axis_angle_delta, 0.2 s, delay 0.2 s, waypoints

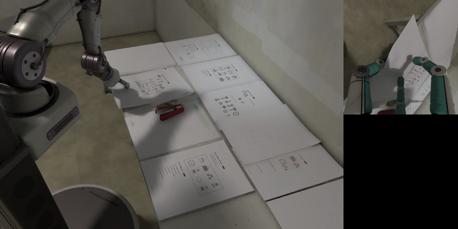R 470 49 42, 55 6 -83, 78 -40 49, 53, tips 0 -33 123, 29 17 123, -29 16 123. Camera -283 -558 776, 65 32 -69, 44 -90 0

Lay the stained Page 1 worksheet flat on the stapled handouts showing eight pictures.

position: 0.3 -1.1 1.4; rotation: 0.29 0.60 -0.74 13.7; gripper: 3.9; thumb: 0.0 0.7 -0.1; index: -0.7 -0.4 -0.1; middle: 0.7 -0.4 -0.1
